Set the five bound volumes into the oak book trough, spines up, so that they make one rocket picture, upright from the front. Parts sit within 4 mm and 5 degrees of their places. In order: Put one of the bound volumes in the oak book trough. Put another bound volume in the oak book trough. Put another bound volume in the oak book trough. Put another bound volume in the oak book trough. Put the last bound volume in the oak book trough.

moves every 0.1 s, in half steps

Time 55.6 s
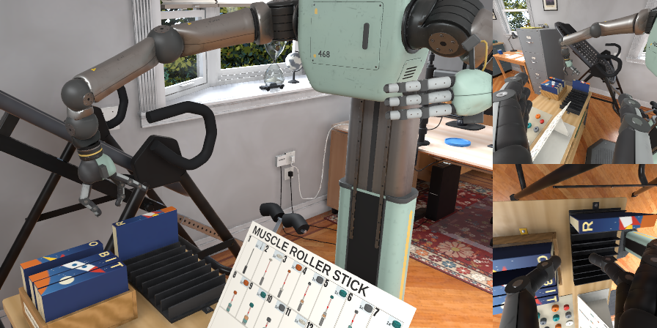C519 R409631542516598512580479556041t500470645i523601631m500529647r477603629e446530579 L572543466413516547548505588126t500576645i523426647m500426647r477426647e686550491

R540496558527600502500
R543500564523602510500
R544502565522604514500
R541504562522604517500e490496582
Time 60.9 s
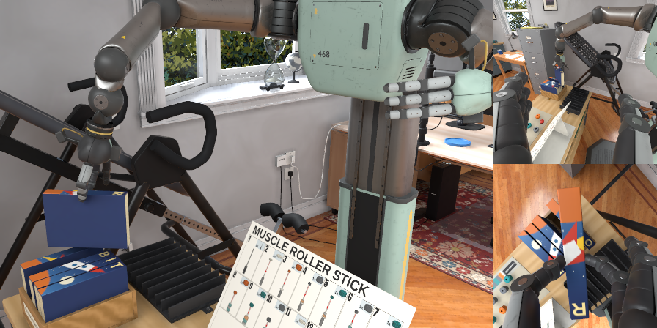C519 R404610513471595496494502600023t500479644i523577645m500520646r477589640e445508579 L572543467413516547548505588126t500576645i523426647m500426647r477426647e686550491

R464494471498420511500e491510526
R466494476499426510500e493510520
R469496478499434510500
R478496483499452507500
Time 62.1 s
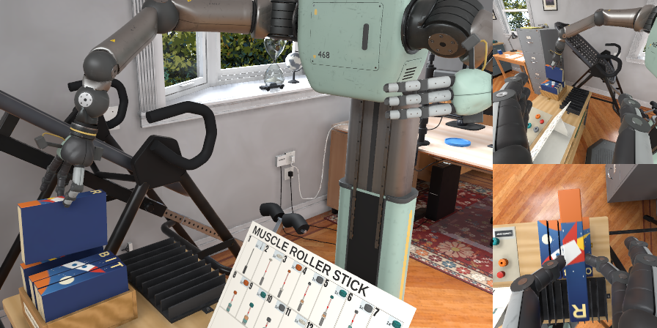C519 R395610506470593477437499578023t500479644i523577645m500520646r477589640e443511586 L572543467413516547548505588126t500576645i523426647m500426647r477426647e686551491

R505500504
R505510507
R505520507
R503532505
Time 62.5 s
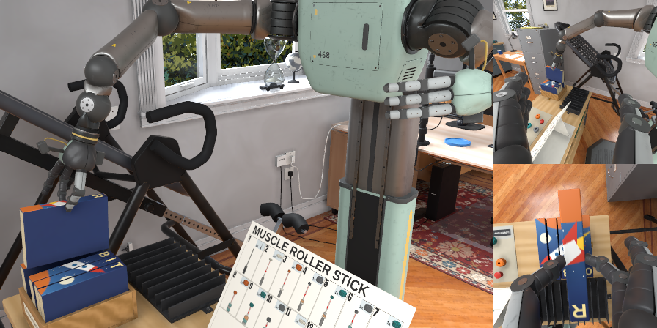C519 R395614507470593477437499578023t500479644i523577645m500520646r477589640e443512586 L572543467413516547548505588126t500576645i523426647m500426647r477426647e686551491

R503542503
R500548503
R502548501
R502544504
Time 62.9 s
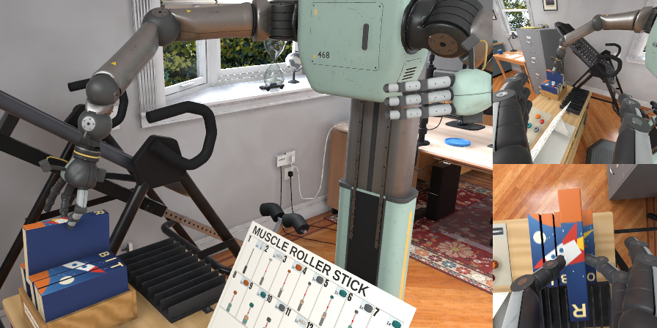C519 R395625507470593477437499578023t500479644i523577645m500520646r477589640e444519583 L571543466413516547548505588126t500576645i523426647m500426647r477426647e686551491

R503536505
R505522507
R508512507
R508508507
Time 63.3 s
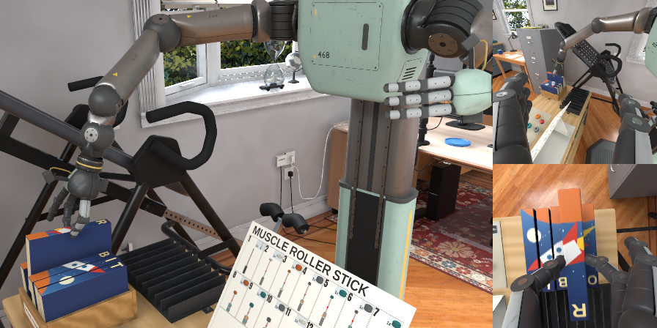C519 R396631508470593477437499578023t500479644i523577645m500520646r477589640e444523582 L572543467413516547548505588126t500576645i523426647m500426647r477426647e686551491

R508508507
R506506505
R505504504
R505502504
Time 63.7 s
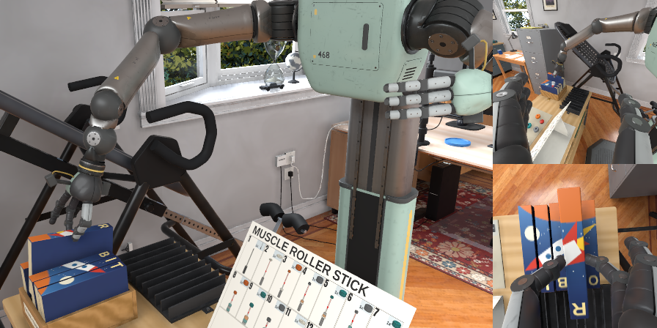C519 R397633508470593477437499578023t500479644i523577645m500520646r477589640e444524582 L572543466413516547548505588126t500576645i523426647m500426647r477426647e686551491

hold
hold
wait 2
R503500503
R502508501501500498500t500531485m500454470
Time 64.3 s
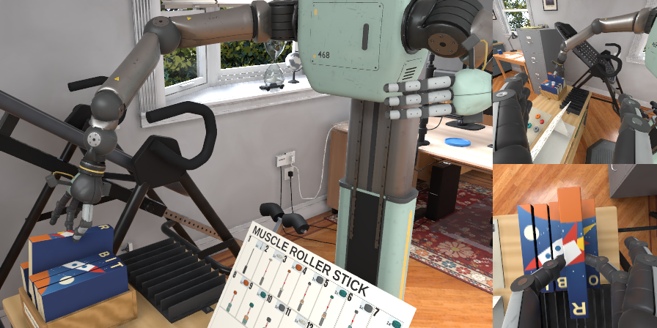C519 R397634508470593477437499578023t500479644i523577645m500520646r477589640e444524582 L572543467413516547548505588126t500576645i523426647m500426647r477426647e686551491

R497516497504500495500
R491522495507500492500
R487532491510500488500
R485538490512500486500t500529486m500456472
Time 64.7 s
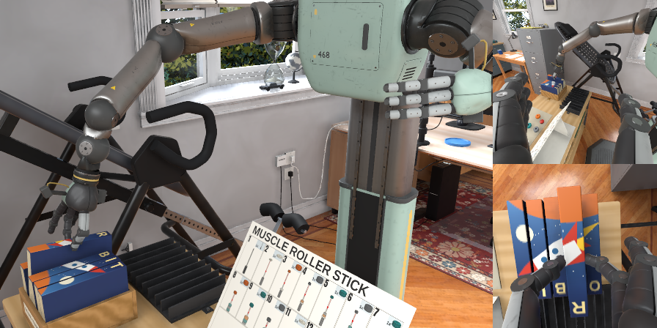C519 R395640507476595482437499578023t500479644i523577645m500520646r477589640e448530573 L572543467413516547548505588126t500576645i523426647m500426647r477426647e686551491

R488532492509500489500t500527488m500459476
R491520495508500494500t500520492m500468484
R497504497t500507498m500488496
R503496500500500500500t500499500m500499500
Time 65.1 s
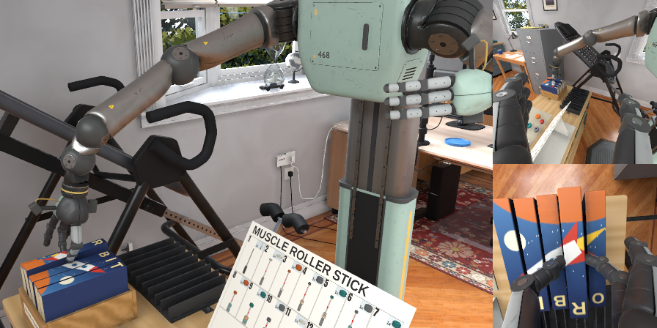C519 R393646505482598487437499578024t500479644i523577645m500520646r477589640e459541559 L572543466413516547548505588126t500576645i523426647m500426647r477426647e686551491

Rm500500499
Rt500499500m500500499
Rt500497500i500508496m500504500r500504497
Ri500516491r500507495
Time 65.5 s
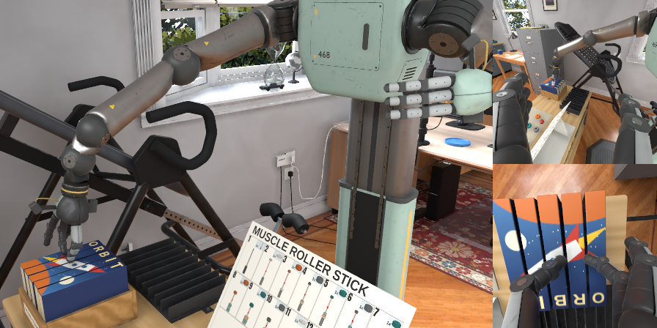C519 R393646505482597487437499578026t500477644i523579645m500521646r477589640e459541558 L572543467413516547548505588126t500576645i523426647m500426647r477426647e686551491

Rt500497501i500517490r500510492
Ri500516489
Rt500498500
Ri500507495r500504497
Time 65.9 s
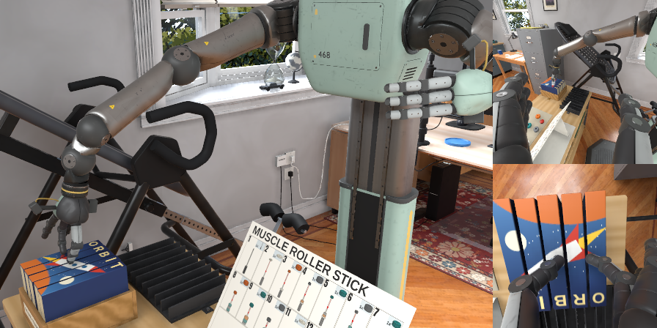C519 R393646505482597487437499578032t500475645i523598633m500524646r477596635e459541559 L572543466413515547548505588126t500576645i523426647m500426647r477426647e686551491

hold
hold
Rr500504496
Rr500504497
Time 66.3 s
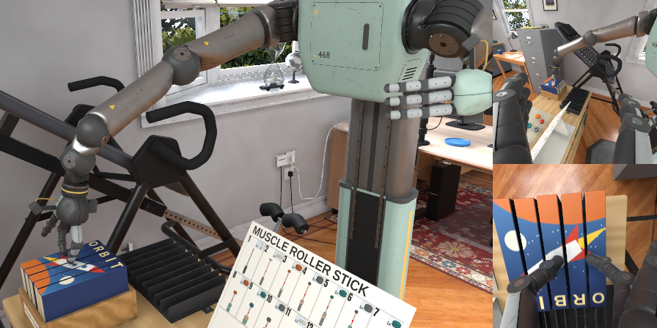C519 R393646505482597487437499578033t500474645i523602630m500524646r477599633e459541558 L572543466413516547548505588126t500576645i523426647m500426647r477426647e686551491

R502498507r500504496
R503498508
Rr500502498
hold
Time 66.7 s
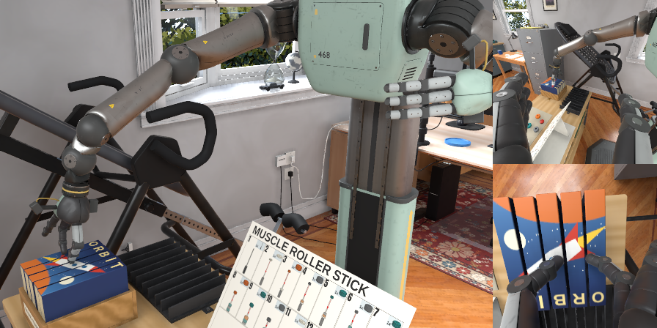C519 R393646505482597487437499578033t500474645i523602630m500524646r477603629e458540559 L572543466413516547548505588126t500576645i523426647m500426647r477426647e686551491

hold
R502478504t500498500m500503500
R503456505i500500499
R506432505497500503500t500495500i500501499m500506500
R513420506496500505500t500492500m500508500
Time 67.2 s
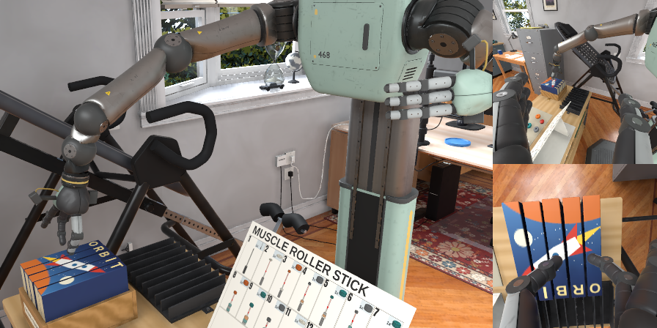C519 R394638505481597487437498578038t500472645i523601630m500527646r477603629e452532566 L572543466413515547548505588126t500576645i523426647m500426647r477426647e686551491

R518410507489500509500t500489500m500510500e453434581
R523414507484498515500t500488500m500511500e459448597
R526422507481498518500t500489500m500510500e469462594
R527436505480500520500m500507500e479472582
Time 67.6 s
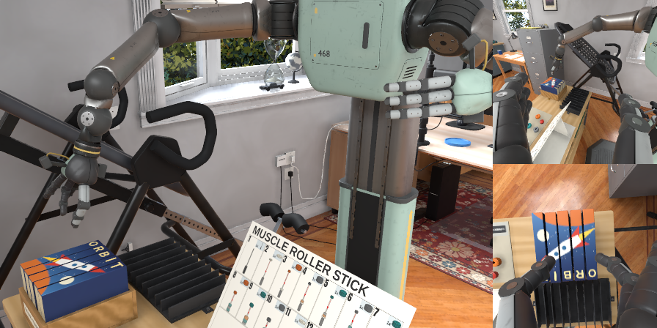C519 R397619506470593477437499578062t500460645i523603629m500539647r477603629e443519586 L572543467413515547548505588126t500576645i523426647m500426647r477426647e686550491

R523462504480500520500e488486563
R519484503481498518500
R511498502485498514500
R505500504488500511500
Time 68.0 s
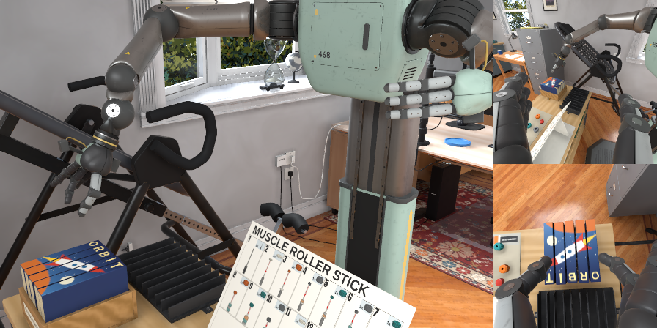C519 R401614506458584465437500577069t500456645i523603629m500542646r477603629e441517598 L572543467413515547548505588126t500576645i523426647m500426647r477426647e686550490

hold
hold
hold
hold
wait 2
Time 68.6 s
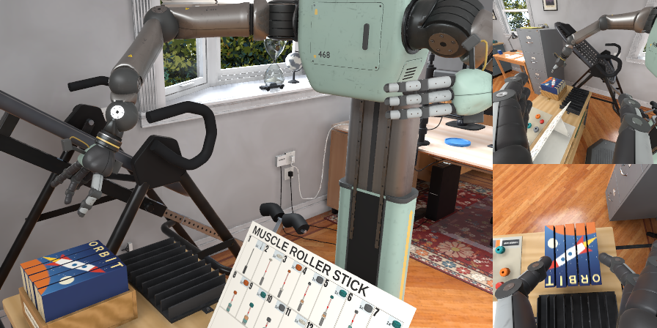C519 R401614506456582463437501578069t500456645i523603629m500542646r477603629e441518599 L572543466413516547548505588126t500576645i523426647m500426647r477426647e686550490

R500500500
hold
hold
hold
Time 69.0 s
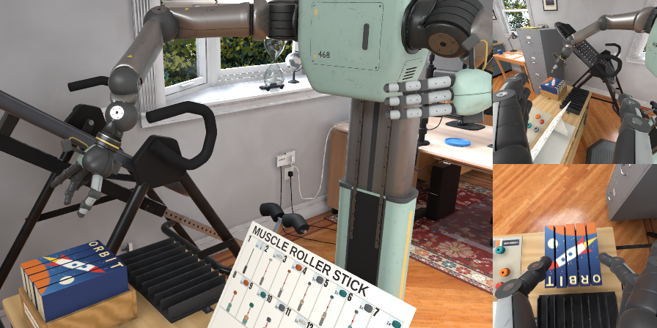C519 R401614506456582463437501578069t500456645i523603629m500542646r477603629e441518599 L572543467413516547548505588126t500576645i523426647m500426647r477426647e686550490

hold
hold
hold
hold
